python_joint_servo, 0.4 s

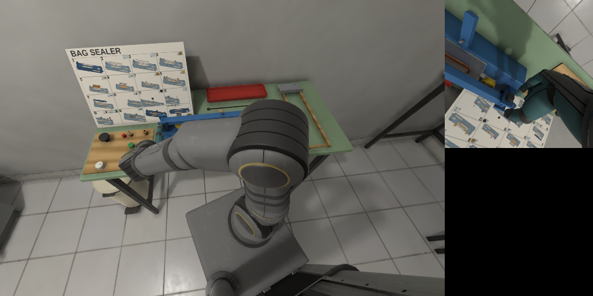R joints -15 1 35 130 -73 49 -49, 426 162 909, 92 -40 -2, 7 21 -98, 18, tips 13 18 105, 13 61 105, 6 37 62. Torso joints 415. Base. Head -25 57. Camera 3 130 1374, 49 -23 -84, -42 -91 0
arm.servo_j([-0.263, 0.020, 0.604, 2.269, -1.278, 0.854, -0.850])
arm.gripper.move(0.018)
arm.move_thumb(0.013, 0.018, 0.105)
arm.move_index(0.013, 0.061, 0.105)
arm.move_middle(0.006, 0.037, 0.062)
torso.move(0.415)
base.move(0.000, 0.000, 0.000)
head.move(-0.436, 0.996)

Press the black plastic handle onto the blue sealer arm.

arm.servo_j([-0.253, -0.008, 0.593, 2.129, -1.063, 0.890, -0.892])
arm.gripper.move(0.039)
arm.move_thumb(0.013, 0.004, 0.105)
arm.move_index(0.013, 0.074, 0.105)
